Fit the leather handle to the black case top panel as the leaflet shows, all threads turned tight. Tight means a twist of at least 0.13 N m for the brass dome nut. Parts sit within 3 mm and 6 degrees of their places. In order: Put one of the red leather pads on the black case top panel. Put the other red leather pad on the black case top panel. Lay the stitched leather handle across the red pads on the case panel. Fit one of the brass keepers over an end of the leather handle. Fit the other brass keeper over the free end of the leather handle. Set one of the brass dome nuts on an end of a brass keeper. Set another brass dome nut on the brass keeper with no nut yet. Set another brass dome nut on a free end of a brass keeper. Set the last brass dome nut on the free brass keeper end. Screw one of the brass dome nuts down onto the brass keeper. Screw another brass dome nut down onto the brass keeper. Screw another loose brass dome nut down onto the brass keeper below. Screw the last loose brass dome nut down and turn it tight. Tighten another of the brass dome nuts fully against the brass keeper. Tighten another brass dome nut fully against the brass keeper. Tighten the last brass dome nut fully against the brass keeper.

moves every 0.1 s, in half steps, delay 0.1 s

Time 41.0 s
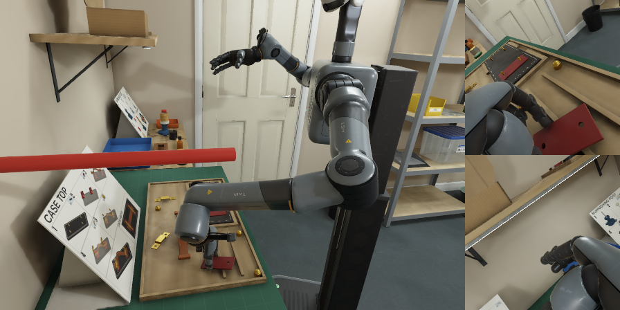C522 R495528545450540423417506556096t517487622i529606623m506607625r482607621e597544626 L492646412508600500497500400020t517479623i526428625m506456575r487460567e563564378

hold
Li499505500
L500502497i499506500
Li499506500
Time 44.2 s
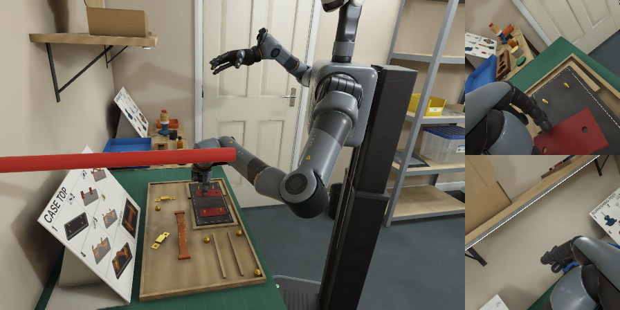C522 R495528545450540423417506556096t517487622i529606624m506607625r482607621e597543626 L478631491494600502531503405017t516478623i525435625m506455563r487458557e543586401

L483500601499486507500
L485510587500490506500
L490526564499494504500
L493536540
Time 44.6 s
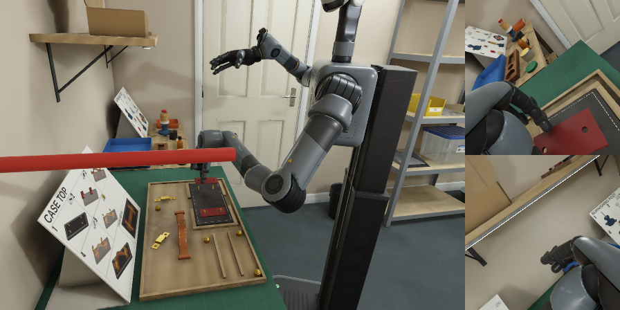C522 R495528545450540423417506556096t517487622i529606623m506607625r482607621e597543626 L474632512491600501539504408017t516478623i525435625m506455563r487458557e537592417

L496534516
L500526503
L501514499
L501504499
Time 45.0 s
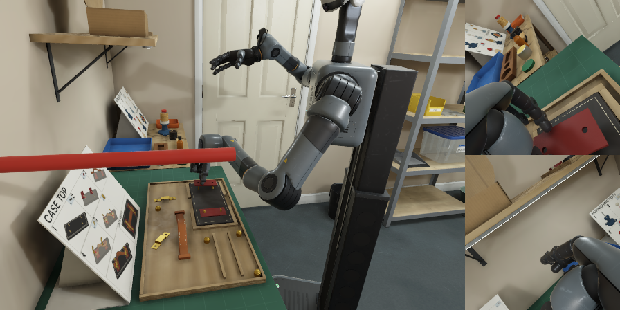C522 R495528545450540423417506556096t517487622i529606623m506607625r482607621e597544626 L474638515490600500539504408017t516478623i525435625m506455563r487458557e537594420

hold
hold
hold
L499502499503500497500
L499504499504500493500
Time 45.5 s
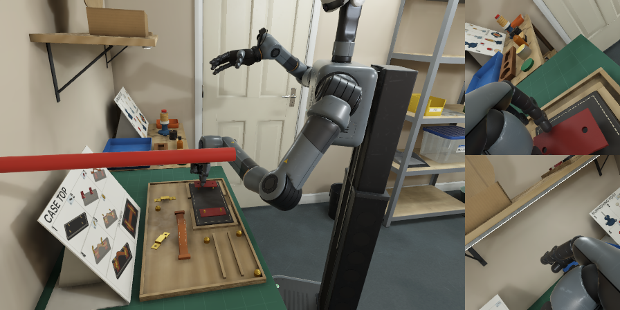C522 R495528545451540423417506556096t517487622i529606623m506607625r482607621e597544626 L474638515490600500539504408017t516478623i525435625m506455563r487458557e537594420

L500504497504500493500
L500504497503500494500
L499508499
L499510499
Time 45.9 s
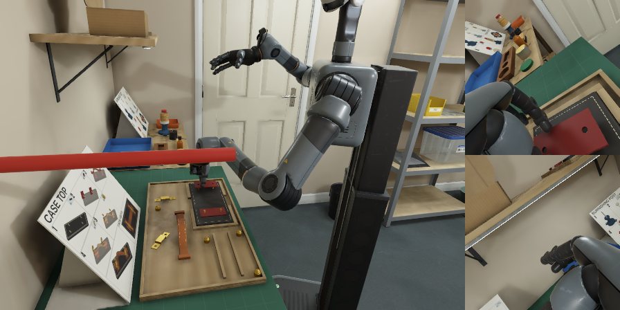C522 R495528545451540423417506556096t517487622i529606623m506607625r482607621e597544626 L474639515495600503539504408017t516478623i525435625m506455563r487458557e537593420

L500510500
L501512499
L500500500
L500498500
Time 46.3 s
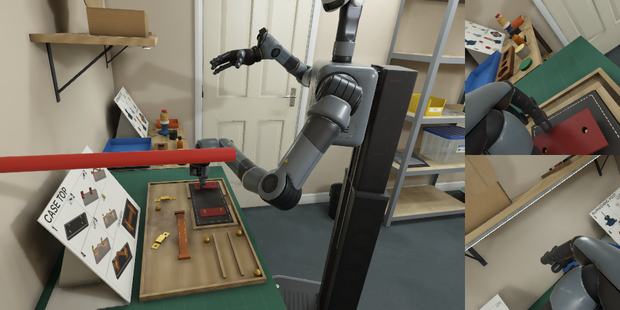C522 R495528545450540423417506556096t517487622i529606623m506607625r482607621e597544626 L474641515495600503539504408017t516479623i525435625m506455563r487458557e537594420

hold
hold
hold
hold
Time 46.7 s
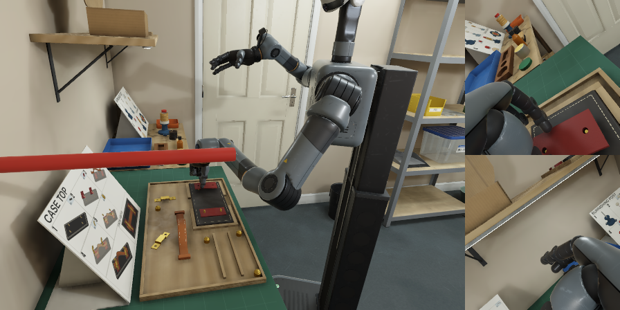C522 R495528545451540423417506556096t517487622i529606623m506607625r482607621e597544626 L474640515495600503539504408017t516479623i525435625m506455563r487458557e537593420

L500494500
L500488500
L501490499
L501496499
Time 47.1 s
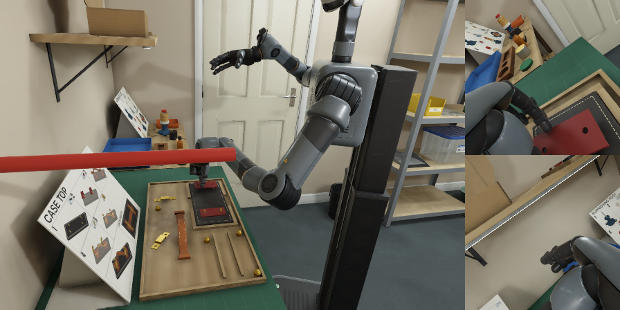C522 R495528545451540423417506556096t517487622i529606623m506607625r482607621e597544626 L474639515495600503539504408017t516479623i525435625m506455563r487458557e537593419

hold
hold
hold
L499502501500500497500
L499504501500500494500
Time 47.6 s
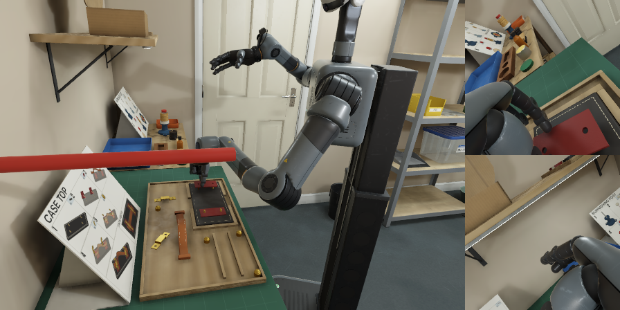C522 R495528545451540423417506556096t517487622i529606623m506607625r482607621e597544626 L474639515495600503539504408017t516479623i525435625m506455563r487458557e536593419

L500504500
L500506500
L500508500
L500510500
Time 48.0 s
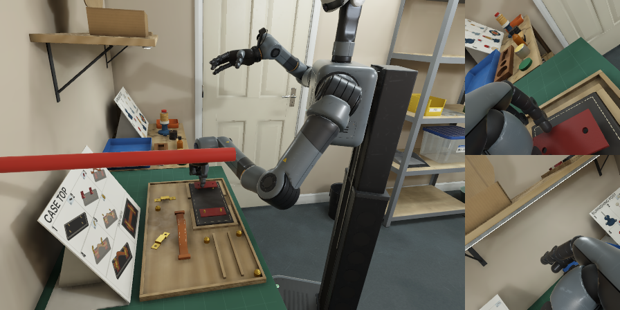C522 R495528545451540423417506556096t517487622i529606623m506607625r482607621e597544626 L474640515498600503539503408017t516479623i525435625m506455563r487458557e536593420

L500510500
L500508500
L500508500
L500508500
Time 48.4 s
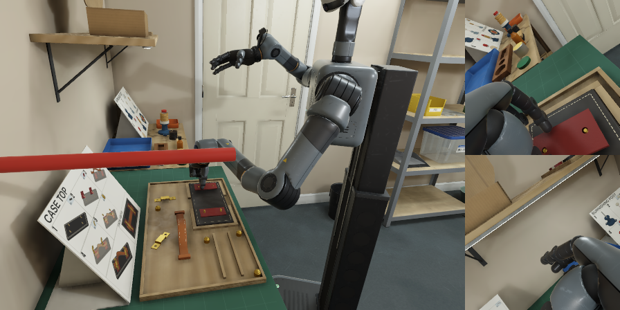C522 R495528545450540423417506556096t517487622i529606623m506607625r482607621e597544626 L473642515498600503539503408017t516479623i525435625m506455563r487458557e537593420

L500506500
L500506500
L500506500
L500506500
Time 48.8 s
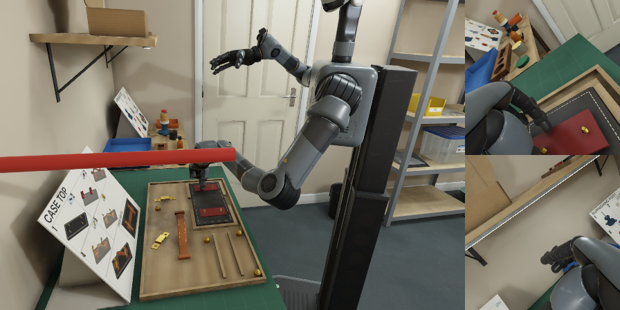C522 R495528545451540423417506556096t517487622i529606623m506607625r482607621e597544626 L473643515498600502539503408017t516479623i525435625m506455563r487458557e537594421

L500506500
L500500500
hold
hold
hold
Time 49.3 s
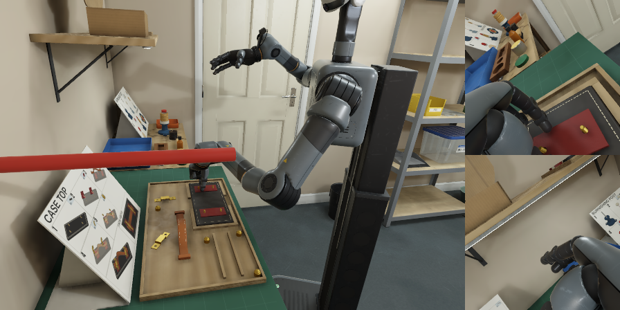C522 R495528545451540423417506556096t517487622i529606623m506607625r482607621e597544626 L473644515498600502539503408017t516479623i525435625m506455563r487458557e537594421

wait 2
Lr500499499
Lt501491499i499508498m500500501r500499500
Lt501496499i500500499m500501505r500501504
Lt501502500i501493500m500502508r500503507
Lt501503500i501491500m500500506r500501506
Lt501504501i501491501m500500506r500500506
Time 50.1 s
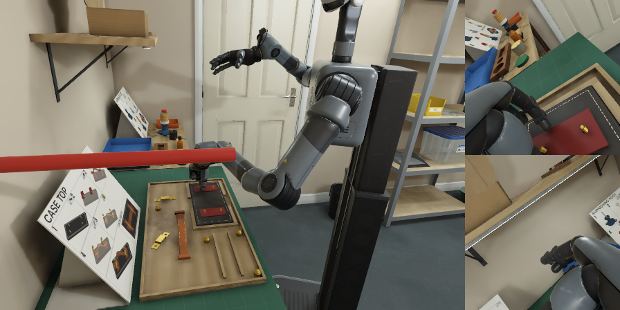C522 R495528545451540423417506556096t517487622i529606623m506607625r482607621e597544626 L473644515498600503539503408020t517479623i526429625m506456570r487460563e537594421

Li500496500m500500505r500500504
L501500499t500503500
L501500499m500500501
hold
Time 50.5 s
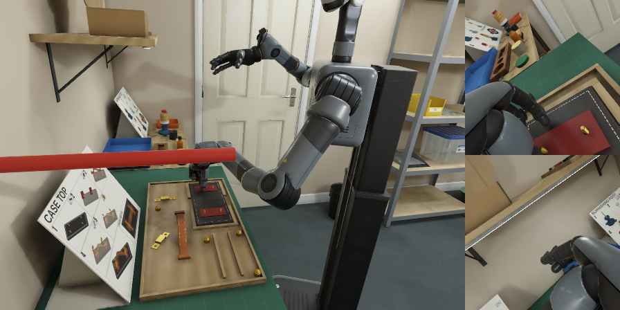C522 R495528545450540423417506556096t517487622i529606623m506607625r482607621e597544626 L474644515498600502539503408025t517482624i526425625m506456575r487460566e537594421

L500498500
L500488500
L500476500t500499500
L498464493500498497500
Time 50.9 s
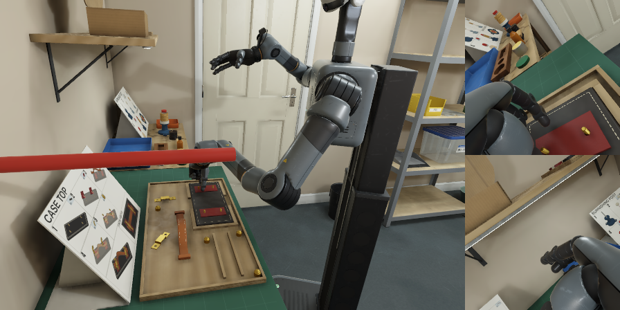C522 R495528545451540423417506556096t517487622i529606623m506607625r482607621e597544626 L474641515498600503539503408026t517483623i526425625m506456575r487460566e536593420

L498452482501492493500
L494454462504478487500t500499500
L491466440509462478500
L489478424512452473500
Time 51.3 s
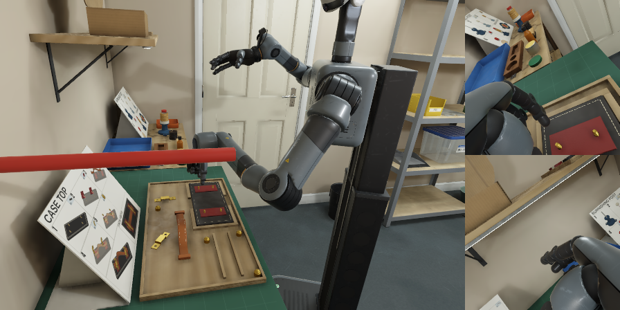C522 R495528545451540423417506556096t517487622i529606623m506607625r482607621e597544626 L473632507507600507554502416025t517482623i526425625m506456575r487460566e539592415

L488486416514446470500
L488492413519444471500
L490494414523444472500
L491496413523444475500
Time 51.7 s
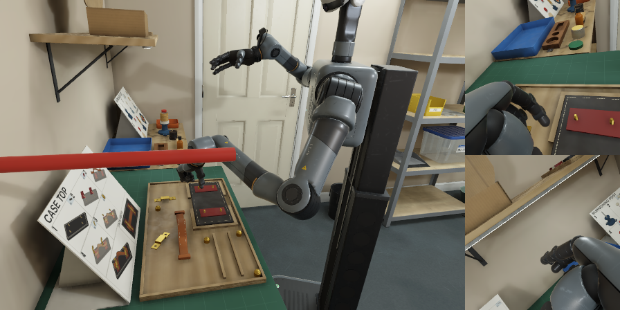C522 R495528545451540423417506556096t517487622i529606623m506607625r482607621e597544626 L471629489522594528584497446025t517482623i526425625m506456575r487460566e551594407

L490496411526444478500
L492496411530444482500
L494496412531444485500
L494498412531442488500
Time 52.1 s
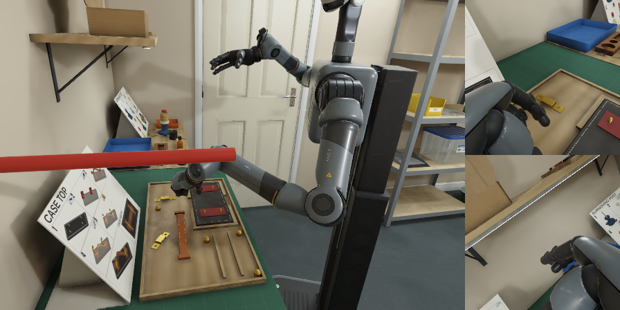C522 R495528545451540423417506556096t517487622i529606623m506607625r482607621e597544626 L469628470517581556598491484025t517482623i526425625m506456575r487460566e567595403

L495498414532442492500e583516519
L497502418534446496500e579516530
L497506424531450499500e568514533
L496518434524460500500e549512529
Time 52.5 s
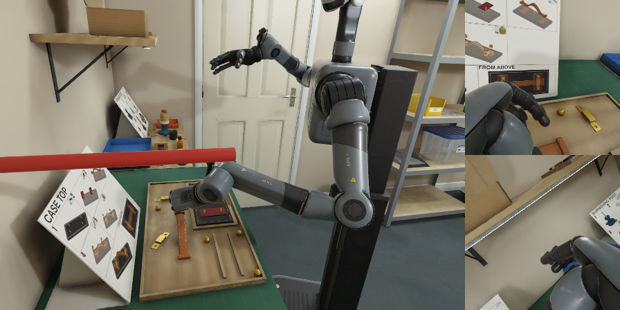C522 R495528545451540423417506556096t517487622i529606623m506607625r482607621e597544626 L467628452492564577596485523025t517482623i526425625m506456575r487460566e584598408

L497530448516474501500
L497534468508486500500
L499532486
L500522497
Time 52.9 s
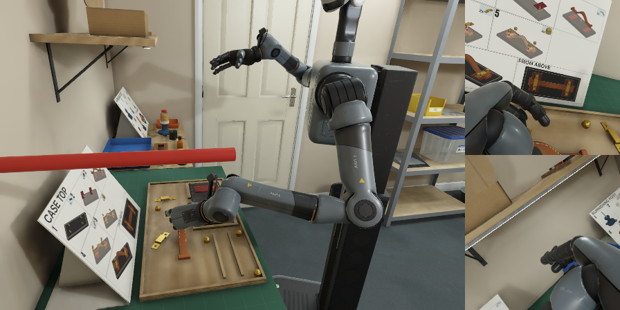C522 R495528545451540423417506556096t517487622i529606623m506607625r482607621e597544626 L466634444481557580593483534025t517482623i526425625m506456575r487460566e589599411

hold
hold
L500500500
L501508499
L501516496499498501500
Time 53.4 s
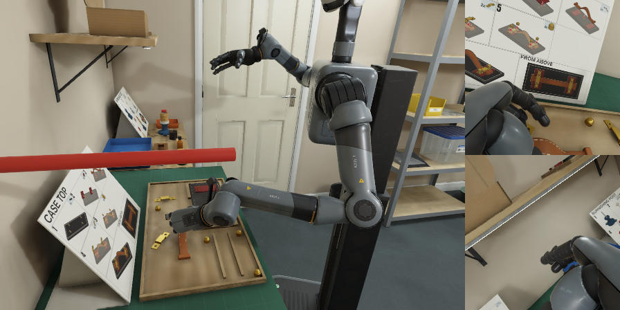C522 R495528545450540423417506556096t517487622i529606623m506607625r482607621e597544626 L466635444481558580593483534025t517482623i526425625m506456575r487460566e588600411

L503520494499496501500
L503520494500496500500
L501516496
L500510500
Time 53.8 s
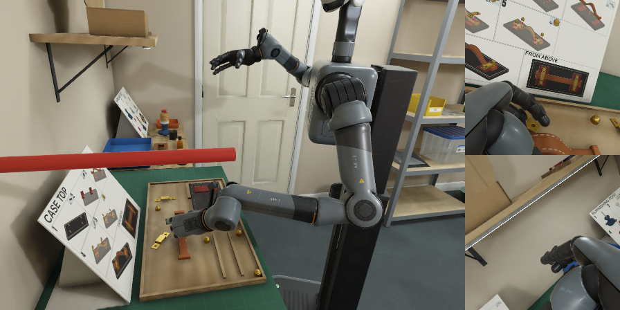C522 R495528545450540423417506556096t517487622i529606623m506607625r482607621e597544626 L467640443480558579592484536025t517482623i526425625m506456575r487460566e589600412

hold
L500502500
hold
hold
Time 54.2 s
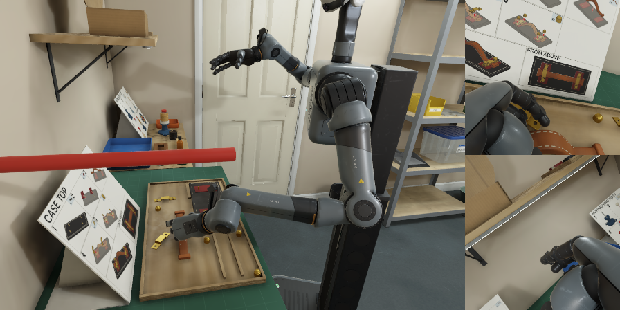C522 R495528545450540423417506556096t517487622i529606623m506607625r482607621e597544626 L467641443479558579592484536025t517482623i526425625m506456575r487460566e589600412

L501500499t500497500i500502500
L501500496t500495500i500504500
Li500504500
Lt500496500i500504500
Lt500496500i500504500
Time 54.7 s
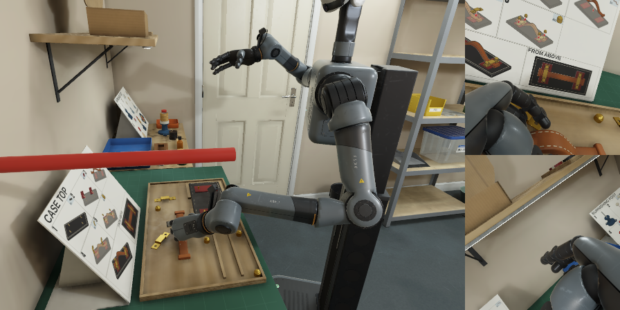C522 R495528545451540423417506556096t517487622i529606623m506607625r482607621e597544626 L467641442479558579592484536018t517477624i526430625m506456575r487460566e589600412

Li500504500
Lt500496500i500504500
Lt500496500i500504500
Lt500496500i500504500
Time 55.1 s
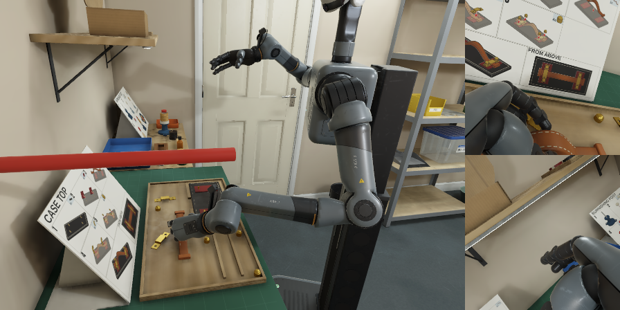C522 R495528545451540423417506556096t517487622i529606623m506607625r482607621e597544626 L467641442479558579592484536012t517473624i525434625m506456575r487460566e589600412

Lt500499500i500502500
Lt500494498i499507498m500500498r500500499
Lt501489497i499511496m500500497r500500497
Lt501488497i499512496m500500497
Lt502487497i499512496m500500497r500500497
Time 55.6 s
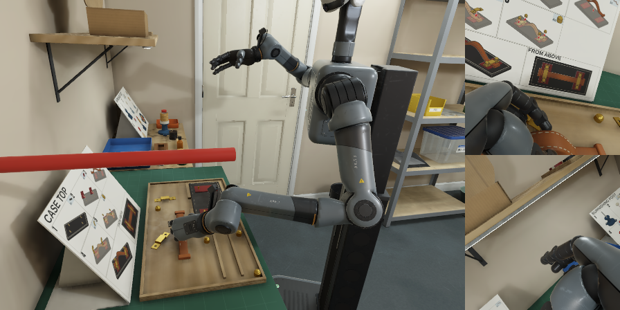C522 R495528545451540423417506556096t517487622i529606623m506607625r482607621e597544626 L467641442479558579592484536010t517472623i525436624m506456572r487460565e589600412

Lm500500497r500500497
Lm500500497r500500497
Lm500500497r500500497
hold
Lm500500497r500499497
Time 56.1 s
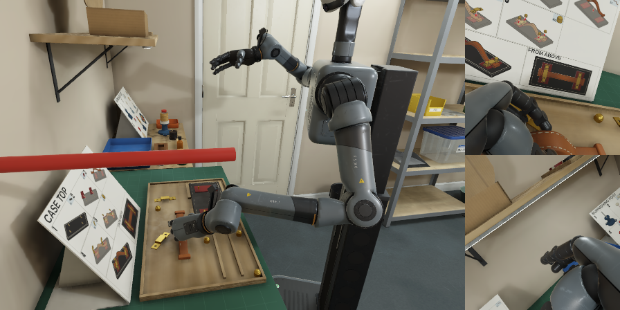C522 R495528545450540423417506556096t517487622i529606623m506607625r482607621e597544626 L467641442479558579592484536010t516472623i525436624m506456567r487459559e589600412

L500498500
L500488500m500500497r500499498
L503474503
L506464517
L513460536m500499499r500499499
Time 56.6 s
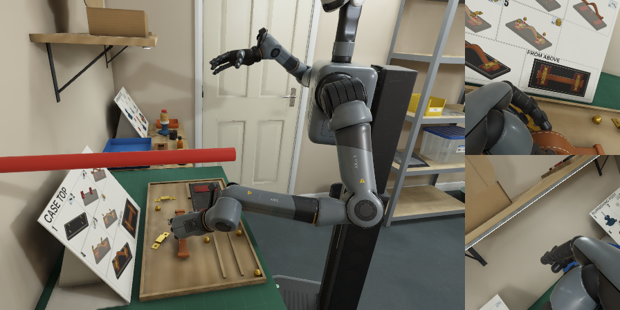C522 R495528545451540423417506556096t517487622i529606623m506607625r482607621e597544626 L467637443479558579592484536010t516472623i525436624m506456564r487458557e590600412

L521464560
L527472580
L532478592499500499500
L535482601e525510553
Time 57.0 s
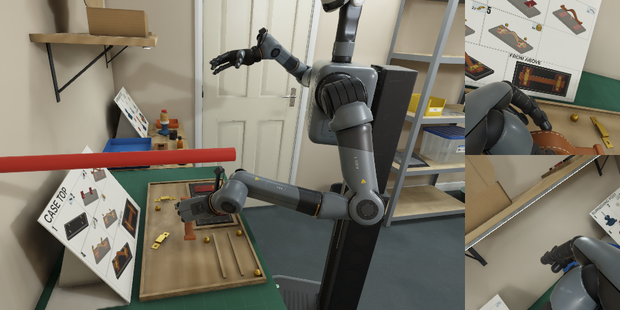C522 R495528545451540423417506556096t517487622i529606623m506607625r482607621e597544626 L472630457479558579592484536010t516472623i525436624m506455563r486457556e596603422

L535484603499500499500e519502526
L535486601e513500518
L533494594e508500512
L530500582501500499500e502500504
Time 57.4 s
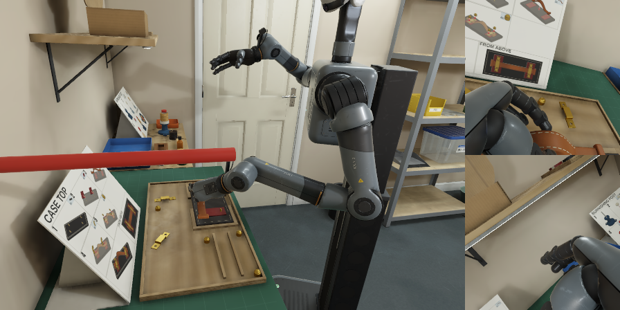C522 R495528545450540423417506556096t517487622i529606623m506607625r482607621e597544626 L480627479480559578592483537010t516472623i525436624m506455563r486457556e599603428

L524514566e500500508
L517526546500502500500e500502508
L509528525e497500497
L503524506e494498489
